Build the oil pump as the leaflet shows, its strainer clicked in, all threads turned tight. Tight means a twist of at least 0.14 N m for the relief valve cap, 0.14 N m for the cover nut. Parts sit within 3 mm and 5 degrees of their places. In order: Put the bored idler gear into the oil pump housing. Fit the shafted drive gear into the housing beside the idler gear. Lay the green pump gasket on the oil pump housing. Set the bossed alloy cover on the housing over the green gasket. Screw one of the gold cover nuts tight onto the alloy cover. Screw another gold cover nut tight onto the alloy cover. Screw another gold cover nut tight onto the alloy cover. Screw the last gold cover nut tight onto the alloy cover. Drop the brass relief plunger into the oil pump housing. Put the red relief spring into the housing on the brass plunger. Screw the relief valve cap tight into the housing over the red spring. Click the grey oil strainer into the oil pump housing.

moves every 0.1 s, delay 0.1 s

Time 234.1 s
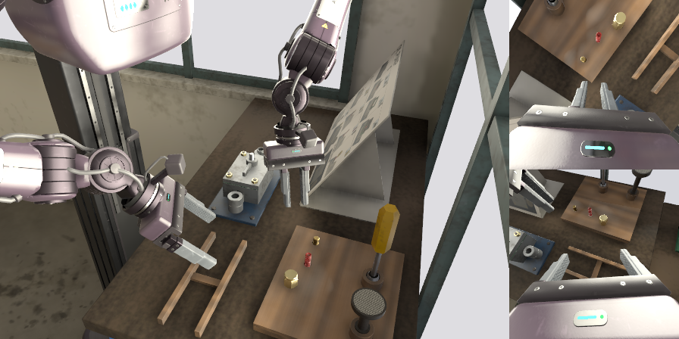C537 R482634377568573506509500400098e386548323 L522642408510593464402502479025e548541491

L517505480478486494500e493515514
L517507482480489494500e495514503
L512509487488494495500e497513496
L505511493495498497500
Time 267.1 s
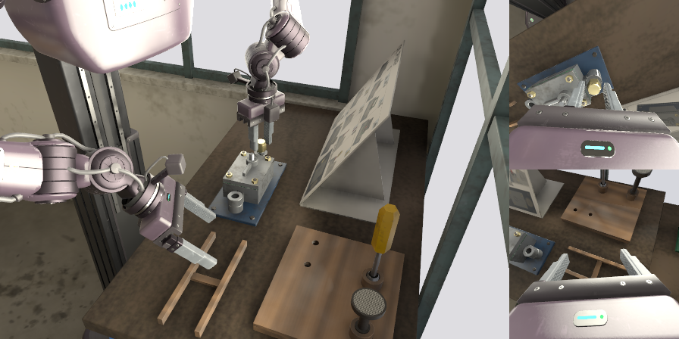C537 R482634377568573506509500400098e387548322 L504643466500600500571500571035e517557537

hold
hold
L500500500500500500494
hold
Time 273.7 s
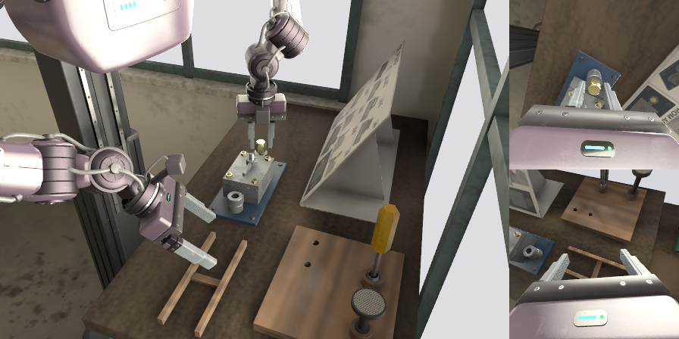C537 R482634377568573506509500400098e387548322 L504644466500600500596500529033e517556537

L499500501500444500500
L500500501500456500494
L499500500500479500500
hold
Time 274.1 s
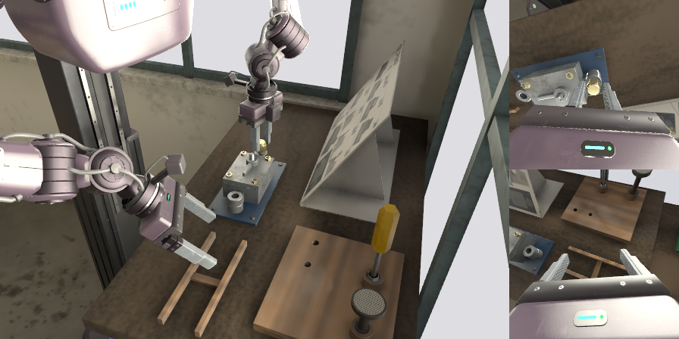C537 R482634377568573506509500400098e387548322 L504644466500600500556500583033e516557538

L499499500500500500494
L499499501
L499499501500501500494
hold
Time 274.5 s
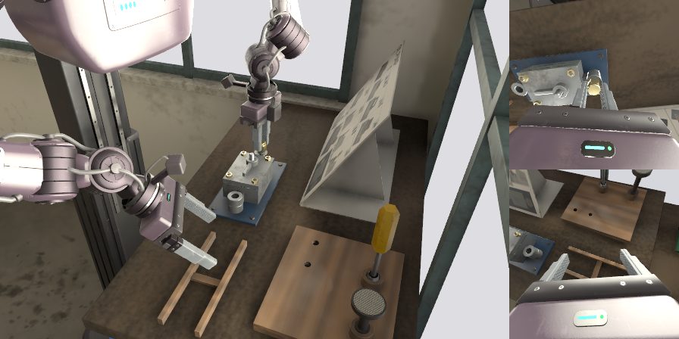C537 R482634377568573506509500400098e387548322 L504644466500600500552500585023e516557537

L499499501500500500494
L499499501500512500500
L499499501500534500500
L499499501500548500500
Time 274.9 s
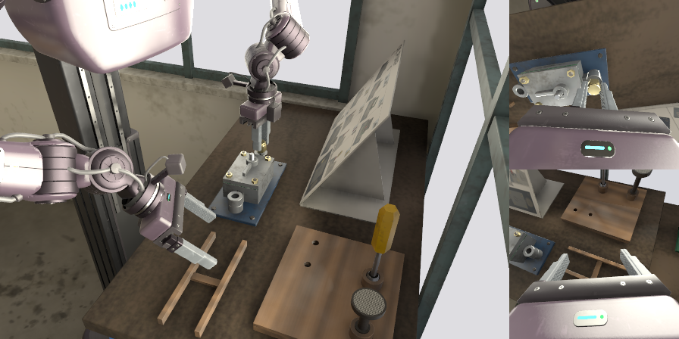C537 R482634377568573506509500400098e387548322 L504644466500600500559500581023e516557537

L499499501500551500500
L499499501500552500500
L499499501500553500500
L499499501500553500500
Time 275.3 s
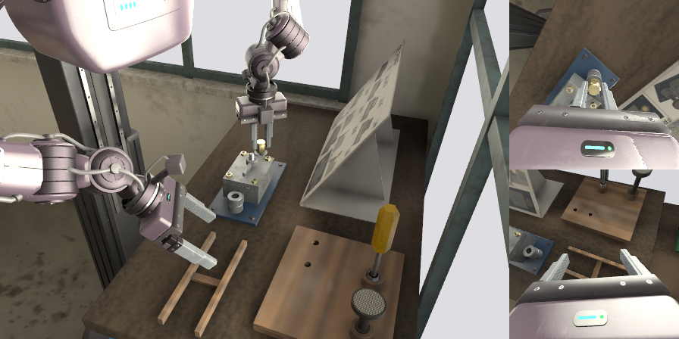C537 R482634377568573506509500400098e387548322 L504644466500600500598500517023e517556537

L499499501500552500500
L499499501500552500500
L499499501500552500500
L499499501500553500500
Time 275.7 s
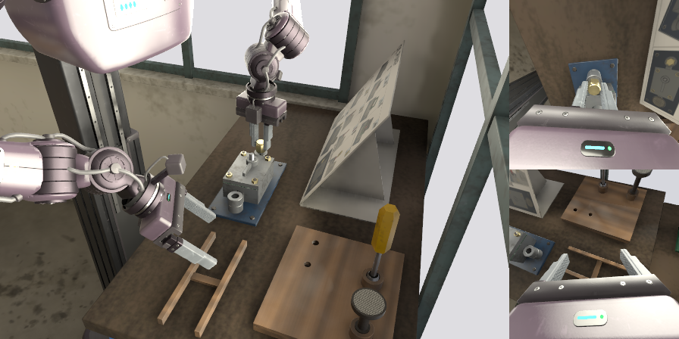C537 R482634377568573506509500400098e387548322 L504644466500600500580500441023e519555537

L499499501500553500500
L499499501500552500500
L499499501500552500500
L499499501500553500500
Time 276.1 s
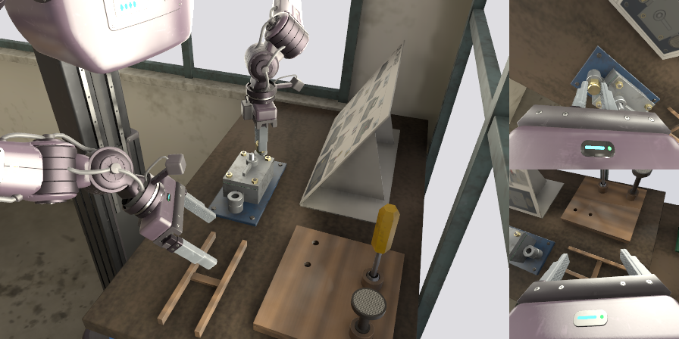C537 R482634377568573506509500400098e387548322 L504644466500600500503500400023e520554536

L499499501500553500500
L499499501500552500500
L499499501500552500500
L499499501500552500500
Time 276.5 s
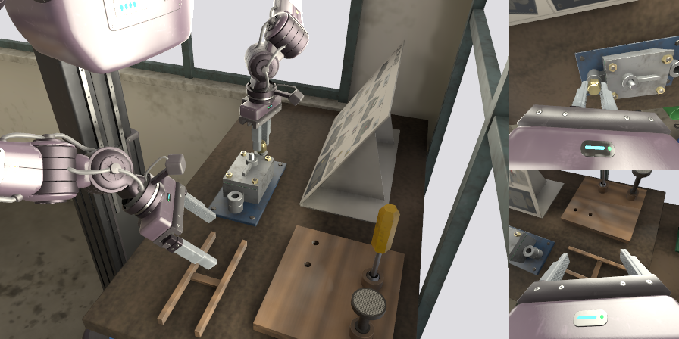C537 R482634377568573506509500400098e387548322 L504644466500600500437500423023e521553536

L499499501500553500500
L499499501500553500500
L499499501500552500500
L499499501500552500500
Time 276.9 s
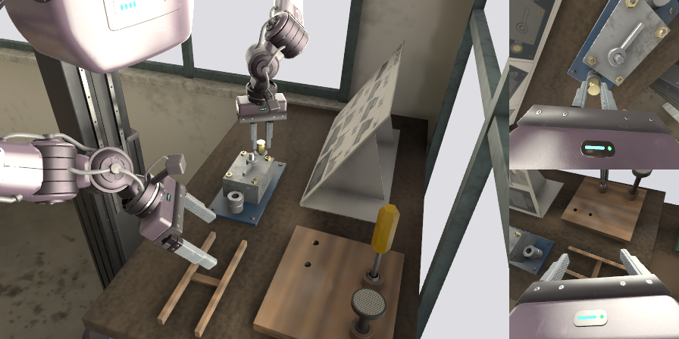C537 R482634377568573506509500400098e387548322 L504644466500600500400500492023e521552536

L499499501500553500500
L499499501500553500500
L499499501500552500500
L499499501500540500500
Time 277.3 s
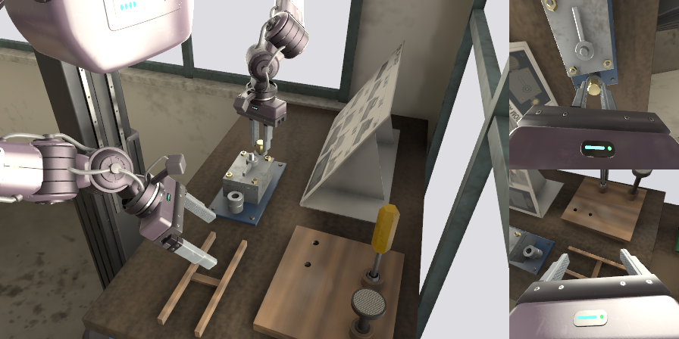C537 R482634377568573506509500400098e387548322 L504644466500600500426500567023e522552535

L499499501500519500500
L499499501500505500500
hold
hold
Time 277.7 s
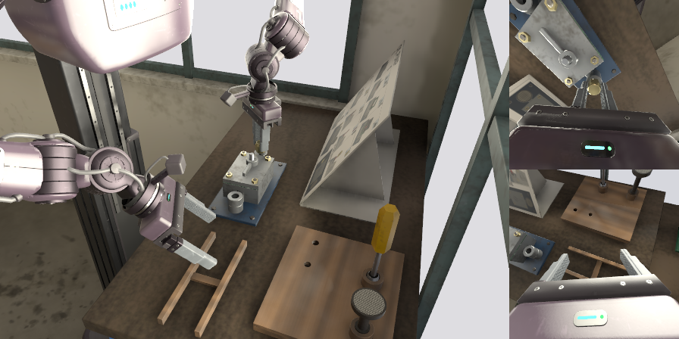C537 R482634377568573506509500400098e387548322 L504644466500600500455500589023e523551535

L499499501500500500510
hold
hold
hold
hold
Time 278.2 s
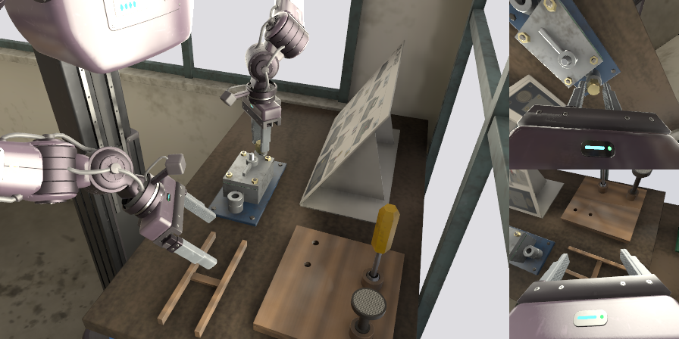C537 R482634377568573506509500400098e387548322 L504644466500600500455500589033e523551535

hold
L500500500500487500500
L500500500500464500500
L499500501500448500500
L498500501500444500500
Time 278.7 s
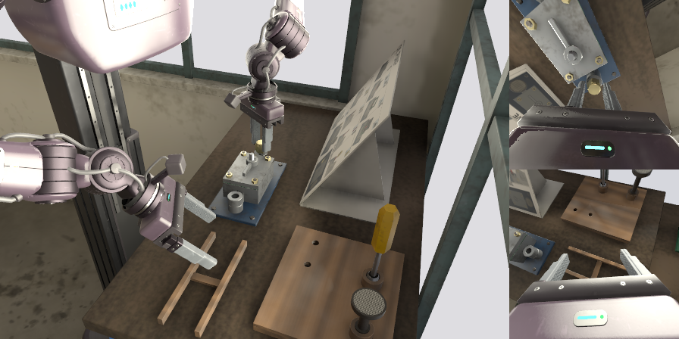C537 R482634377568573506509500400098e387548322 L504644466500600500434500575033e522551535

L499499500500443499500
L499499500500443499500
L499500501500444500500
L500500500500444500500
